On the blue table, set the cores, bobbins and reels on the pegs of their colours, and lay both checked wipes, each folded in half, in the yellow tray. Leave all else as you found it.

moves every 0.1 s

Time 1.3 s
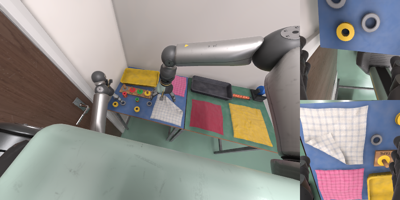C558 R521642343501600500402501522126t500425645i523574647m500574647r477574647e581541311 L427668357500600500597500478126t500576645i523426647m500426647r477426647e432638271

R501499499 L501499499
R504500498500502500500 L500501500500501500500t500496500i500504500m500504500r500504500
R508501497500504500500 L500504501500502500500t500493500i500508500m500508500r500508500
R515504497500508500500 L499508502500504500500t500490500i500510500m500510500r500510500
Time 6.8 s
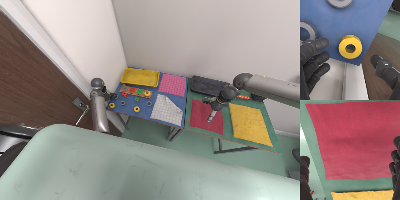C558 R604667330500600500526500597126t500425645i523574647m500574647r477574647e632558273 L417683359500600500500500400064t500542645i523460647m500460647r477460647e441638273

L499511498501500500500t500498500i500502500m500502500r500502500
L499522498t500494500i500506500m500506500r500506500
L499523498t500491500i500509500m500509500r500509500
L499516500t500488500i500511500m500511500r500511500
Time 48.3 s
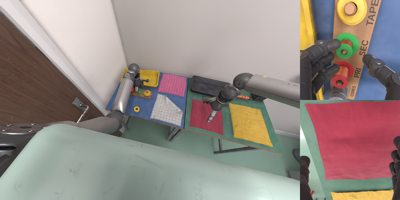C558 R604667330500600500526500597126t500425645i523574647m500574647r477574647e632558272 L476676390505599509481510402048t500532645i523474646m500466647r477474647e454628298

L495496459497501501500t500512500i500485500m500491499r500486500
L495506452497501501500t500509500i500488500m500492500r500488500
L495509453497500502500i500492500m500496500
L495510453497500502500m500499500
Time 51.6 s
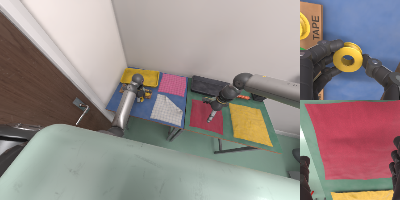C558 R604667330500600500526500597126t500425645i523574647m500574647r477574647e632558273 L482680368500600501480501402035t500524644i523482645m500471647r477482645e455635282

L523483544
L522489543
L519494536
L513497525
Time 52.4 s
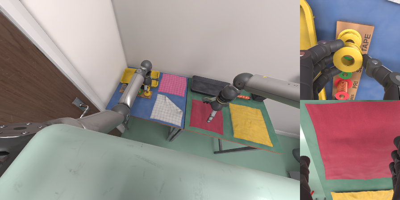C558 R604667330500600500526500597126t500425645i523574647m500574647r477574647e632558272 L494674390500600501480500402035t500524644i523482645m500471647r477482645e461621305

hold
L498500499
hold
L497500499
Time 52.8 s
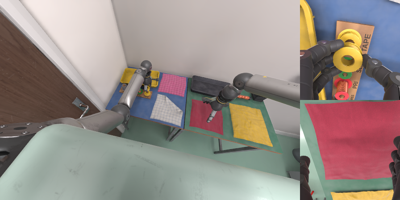C558 R604667330500600500526500597126t500425645i523574647m500574647r477574647e632558272 L494675390500600501480501402035t500524644i523482645m500471647r477482645e461621305

L497500499
hold
hold
L499502498503500500500
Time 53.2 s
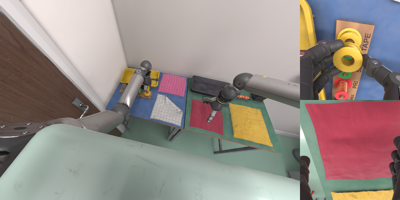C558 R604667330500600500526500597126t500425645i523574647m500574647r477574647e632558272 L493675390500600501480501402035t500524644i523482645m500471647r477482645e461622305

L500505497506500500500
L500507497505500500500
L500508497503500500500
L500512499
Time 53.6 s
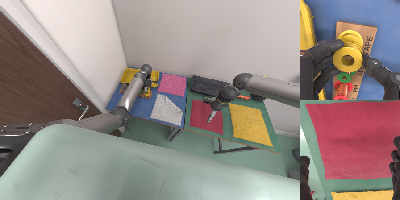C558 R604667330500600500526500597126t500425645i523574647m500574647r477574647e632558273 L494679389499600507480507402035t500524644i523482645m500471647r477482645e459624301

L499516499501500499500
L499515500
L498512499
L498506499
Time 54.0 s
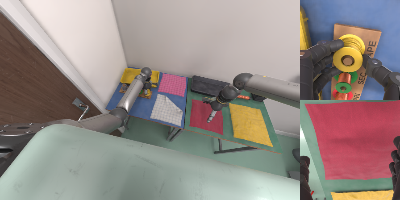C558 R604667330500600500526500597126t500425645i523574647m500574647r477574647e632558272 L494685389500600508480508402035t500524644i523482645m500471647r477482645e458625301

L499502498
hold
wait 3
L499498499
L500498499
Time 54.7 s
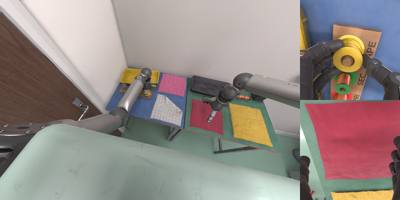C558 R604667330500600500526500597126t500425645i523574647m500574647r477574647e632558272 L494685389500600508480508402035t500524644i523482645m500471647r477482645e458625301

hold
hold
R495499499t500503500i500497500m500497500r500497500 Lt500494499i500501500m500508499r500502500
R490499500t500507500i500493500m500493500r500493500 L499500499t500501500i500499500m500501500r500501500
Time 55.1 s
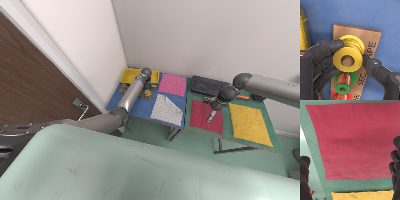C558 R603667330500600500526500597126t500426645i523572647m500572647r477572647e632558273 L494685389500600508480508402035t500524644i523482645m500471647r477482646e458625301

R482500501500499500500t500510500i500490500m500490500r500490500 Lm500499500r500499500
R475500501501498500500t500511500i500489500m500489500r500489500 Li500499500
R469500502501497500500t500509499i500489499m500489499r500489499 Lt500501500i500499500m500499500r500498500
R464501502501497499500t500507500i500489500m500489500r500489500e487502518 L499498499i500498500
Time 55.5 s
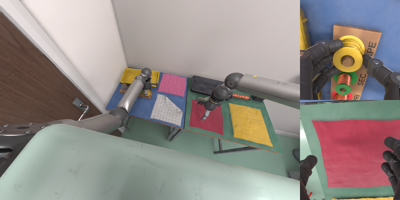C558 R592668331500600501523499597103t500438645i523558647m500558647r477558647e629560277 L494685389500600508480508402039t500526644i523480645m500469647r477480646e458625301

R461501502501497499500t500506500i500489500m500489500r500489500e484503521 L499492499t500505500i500494500m500495500r500494500
R460501503501497500500t500506500i500489500m500489500r500489500e483504521 L499484498t500510500i500487500m500491499r500485500
R461501503501497500500t500507500i500489500m500489500r500489500e482503521 L498475492500499500500t500512500i500485501m500489499r500482500
R462501503501497500500t500508500i500489500m500489500r500489500 L497470484t500512500i500485501m500490499r500484500
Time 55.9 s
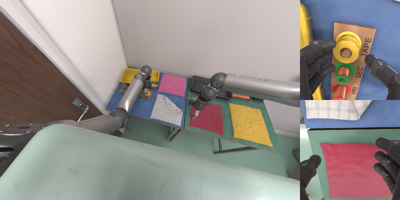C558 R576669333500600502519497598084t500444646i523546647m500546647r477546647e622561285 L494677387500600508481508402056t500534644i523468646m500461646r477466646e458626299

R461500502501496500500t500509499i500495500m500495500r500495500 L497475470500498500500m500495500
R461501502501496500500t500510499i500496500m500496500r500496500 L495487456499497500500
R460501502501497500500t500510500 L495494449499496500500m500501500
R461501502501497500500t500501500i500498500m500498500r500498500 L495495449499496500500m500502500
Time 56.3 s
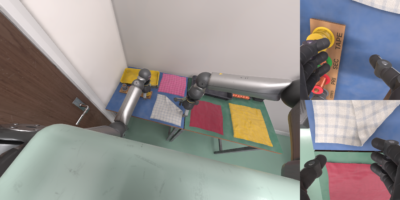C558 R559669335500600504514496599070t500454645i523541647m500541647r477541647e613563294 L492672369500600508485508401065t500541644i523461646m500457646r477460646e456633286

R462501503501497500500t500509500i500492499m500492499r500492499e473503520 L494495450499496500500i500499500m500503500
R464501503501497500500t500500499i500499500m500499500r500499500 L494496450499497499500e494511460
R468500503501497500500t500504500 L495496453499497499500e495509462
R473500501501497500500 L496496457499497500500e493507468
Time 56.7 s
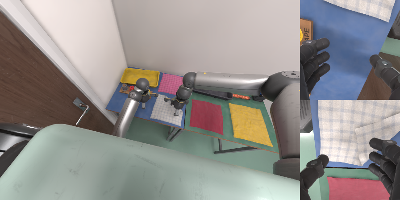C558 R545670336500600505509495599065t500457645i523539647m500539647r477539647e603565301 L490670349501600507490507401063t500541644i523460646m500460646r477460646e453639268

R481500501t500502500 L497497469e493503478
R488500501501499500500 L498498479499498500500e496502486
R494500500 L499499490e499501495
Le501500499
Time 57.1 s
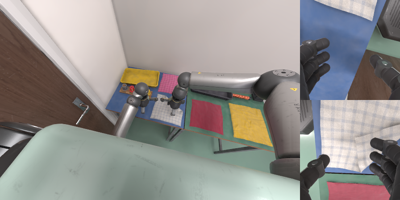C558 R541670337501600506507494600064t500458645i523539647m500539647r477539647e599566304 L489669341501600507493507401063t500541644i523460646m500460646r477460646e450640260

hold
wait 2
R500499499 L500499499
hold
L501499499
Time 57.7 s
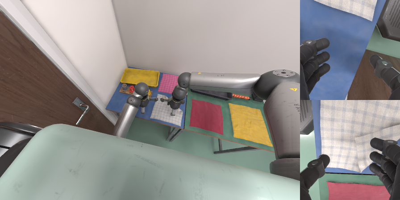C558 R541671337500600506507494600064t500458645i523539647m500539647r477539647e599566304 L489670341501600506493507400063t500541644i523460646m500460646r477460646e451640260

hold
hold
hold
B503501495
B510504481
